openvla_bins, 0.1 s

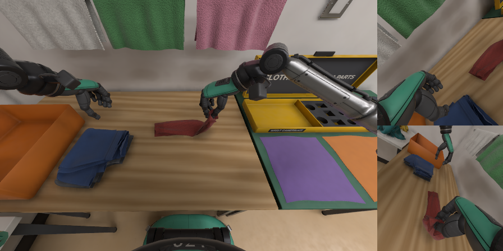R 72 -38 429, -3 64 77, -93 -30 21, 0, tips 16 37 125, 21 52 126, 4 52 126, -13 47 122, -27 49 109. L -293 -53 425, -1 64 77, -17 76 -63, 42, tips 15 -18 124, 21 -75 125, 4 -75 125, -12 -76 122, -28 -78 109. Base. Head 0 41. Camera 464, 0 -64 -77

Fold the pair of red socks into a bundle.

123 126 127 128 127 125 0 128 128 128 128 128 128 128 128 128 128 128 128 128 128 128 128 128 128 128 128 128 112 128 128 128 128 128 128 128 128 128 128 128 128 128 128 128 128 128 128 128 128
